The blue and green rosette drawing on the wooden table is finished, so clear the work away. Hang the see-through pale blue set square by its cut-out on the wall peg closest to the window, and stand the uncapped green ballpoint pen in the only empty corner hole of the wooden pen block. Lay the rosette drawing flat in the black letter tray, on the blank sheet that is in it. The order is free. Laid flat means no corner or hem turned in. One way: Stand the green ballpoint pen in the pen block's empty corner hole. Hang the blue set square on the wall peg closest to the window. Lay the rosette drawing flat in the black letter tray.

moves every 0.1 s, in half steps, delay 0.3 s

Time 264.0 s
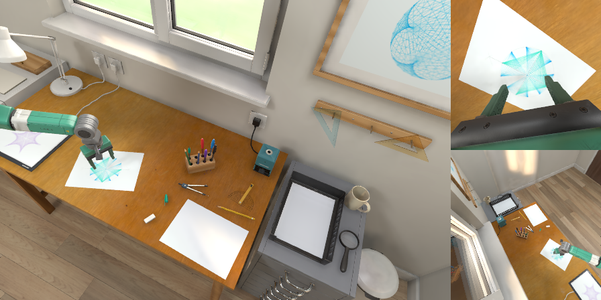C552 R386761425500600499426500433076e304676416

R500512500
R500508500
R500506500
R500504500501500502500
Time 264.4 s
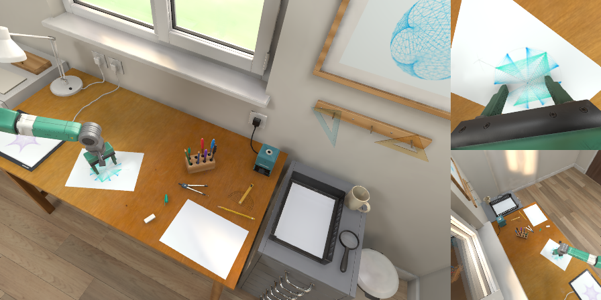C552 R386768425500600500426500433076e306677415

R500504500
hold
hold
R496504493500490500500
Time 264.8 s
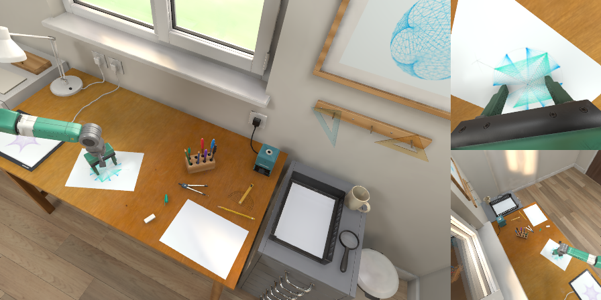C552 R386768425500600500426500433076e306677415

R491504484500476500500
R486504472500464500500
R484504466500456500500
R483504465500452500500
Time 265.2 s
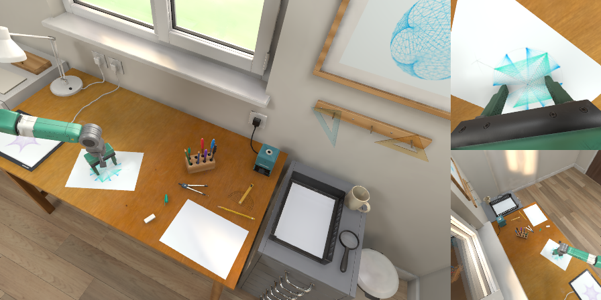C552 R386768424500600500429500430075e306677415

R481504463500450500500
R481504463500450500500
R483504462500450500500
R483504462500450500500
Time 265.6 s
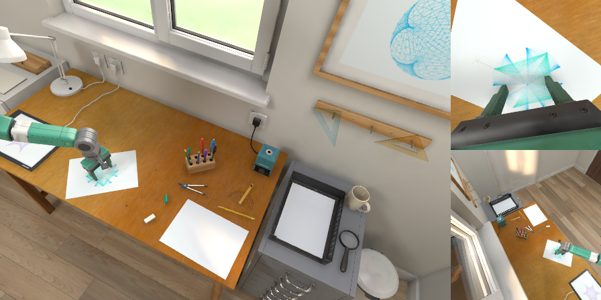C552 R382768417500600500455500411075e303678407

R481504463500448500500
R481504463500448500500
R481504463500450500500
R483504462500452500500
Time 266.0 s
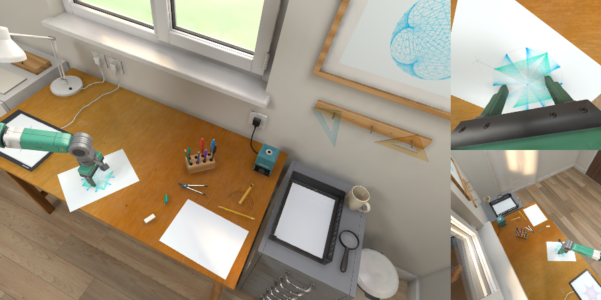C552 R379769411500600500487500401075e300677399

R483504465500452500500
R485504471500460500500
R489504478500470500500
R493504485500482500500
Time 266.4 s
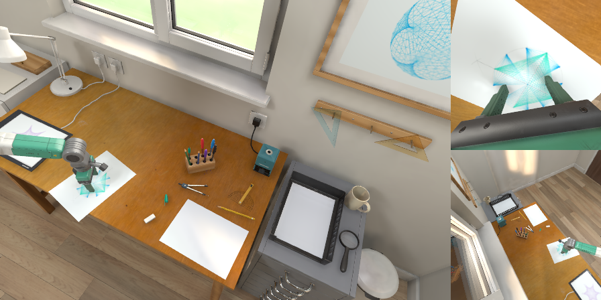C552 R376768404500600500519500402075e297676391

hold
hold
hold
R497480497
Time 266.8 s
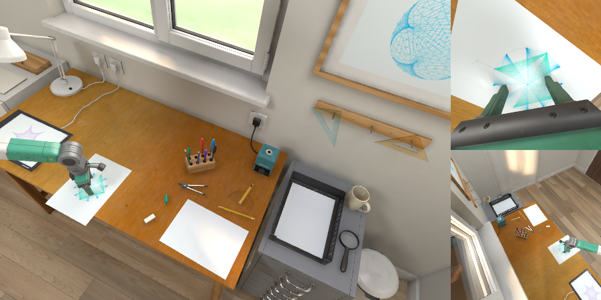C552 R375768401501600500533500406075e296676388

R495456491503502500500
R486432472511514498500
R477424449522526495500
R467420428529536491500
R466422421533538490497
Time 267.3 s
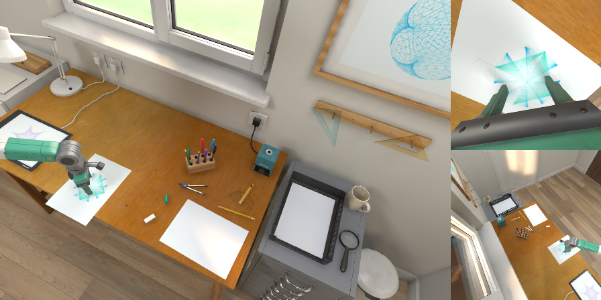C552 R374763400501600502532501405076e293673388

R466436424538538491500
R467454428543536492496
R471478435547532491500
R473500441553530491493
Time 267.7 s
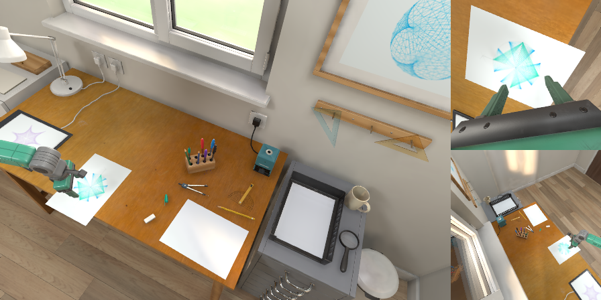C552 R369750389507598517513516402073e283665389

R477524449556526491500
R478540453559522492493
R478548456560520490500
R481548456560520490494
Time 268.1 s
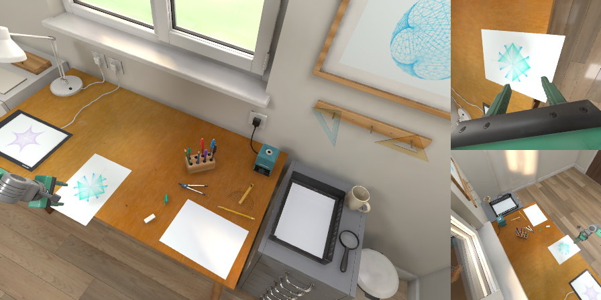C552 R363744376519588544494546411062e280662388

R481546456559520492500
R482544460554518493497
R484536469546514495500
R489526481531510497500
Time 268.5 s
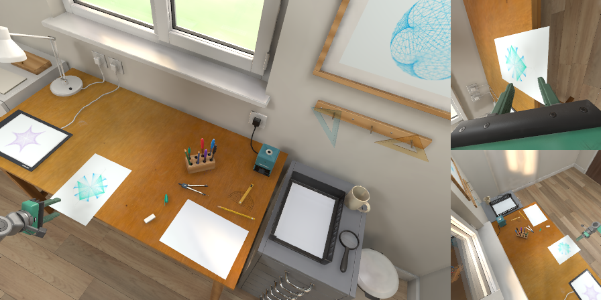C552 R358754366534559574486580442049e295673377

R494514490516504500500
R496508495506502500500
hold
hold
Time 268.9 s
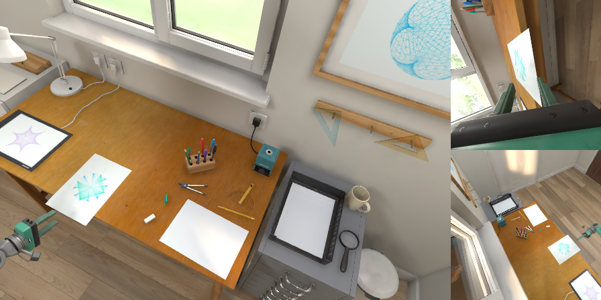C552 R356760360543535583486594468046e308679368

hold
R505518515
R512536529498500501500
R524538546
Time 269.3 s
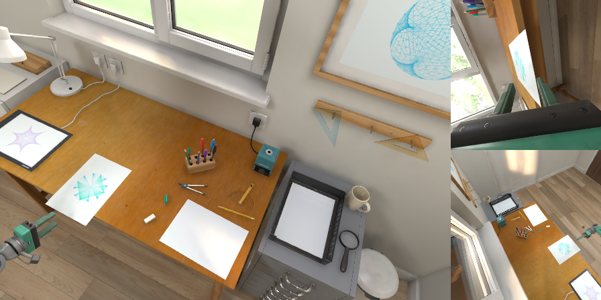C552 R356760360543534584486594469046e308679367

R526528552
R523516551
R522510547
R514504528
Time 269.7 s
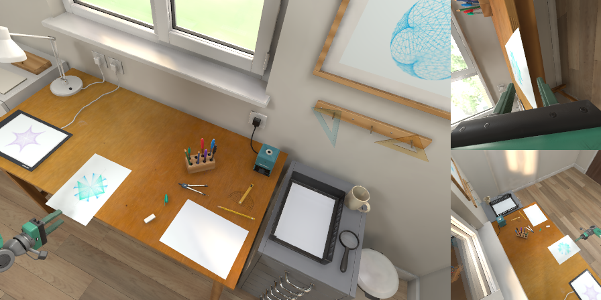C552 R359766366543534583485594469046e311680369

R506500513
hold
R500500500500500500460
R499500498500500500460
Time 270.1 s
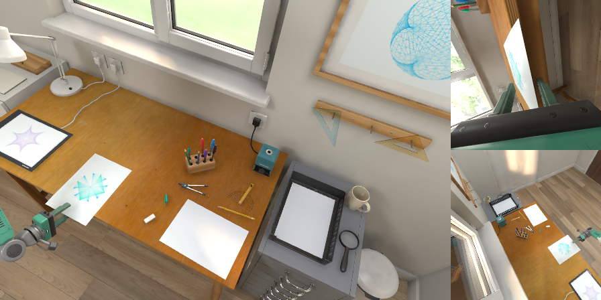C552 R362768374543535583485594469046e311682375

R499500498500500500460
R500500500500500500480
hold
hold
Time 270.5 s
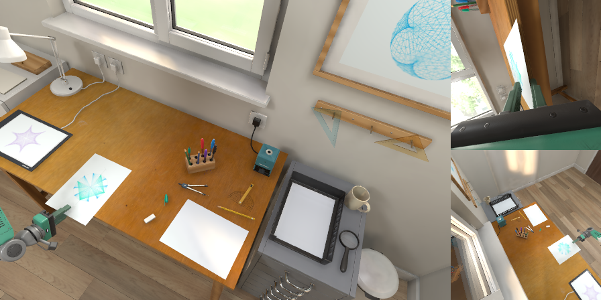C552 R362768374543535583485594469009e311682375

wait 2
R501474502
R501444504e450480519
R502408509e428468530
R505384512e422462535
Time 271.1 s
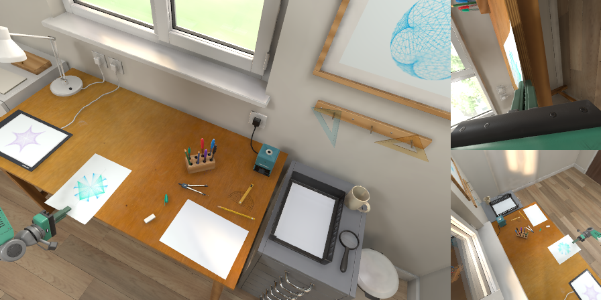C552 R362767374543535583485594469002e311682375

R509368519
R508362522
R511360525
R512360526
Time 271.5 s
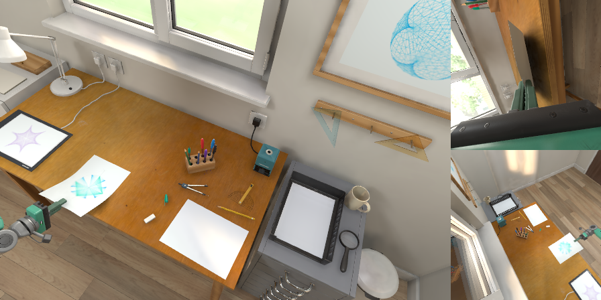C552 R363746376543536583485593467002e295674382

R515362529e455460528
R517364532
R523370533
R532380531503502500500
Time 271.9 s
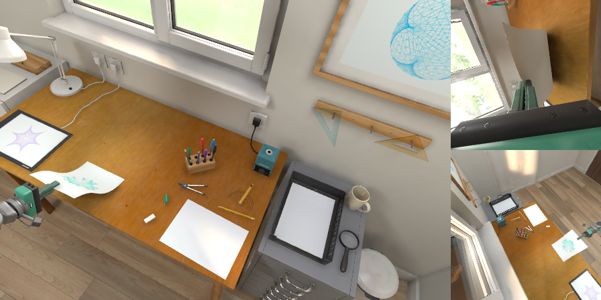C552 R366720381543536583485593467002e285666390

R555406521503504500500
R580432507502506499500
R611460494502510499500
R628482483500512500500
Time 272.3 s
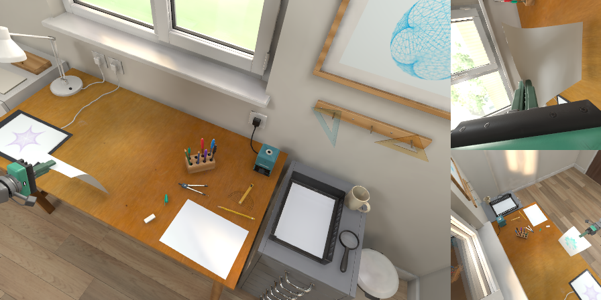C552 R372697386543536583484593468002e281663393

R638494479500514500500
R642496478497516500500
R642496481497516500500
R643496482497516500500
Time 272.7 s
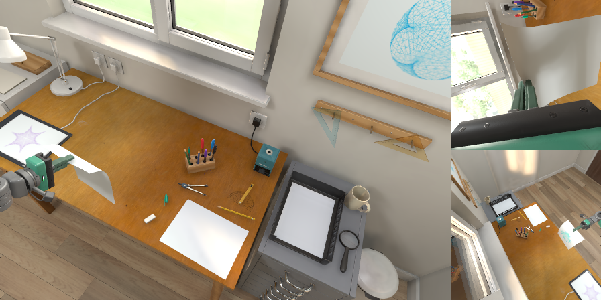C552 R391692385548535580482594469002e290671388

R642498484500514500500
R643498488500514500500
R643498491500514500500
R642498494498516501500
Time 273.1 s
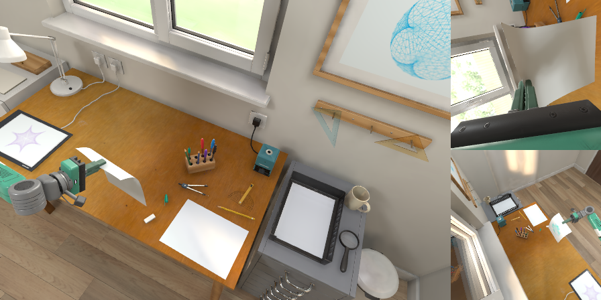C552 R418691381555536575480593470002e311683383

R641498495500514500500
R642498496499514498500
R643498498499514498500
R642498499500514500500
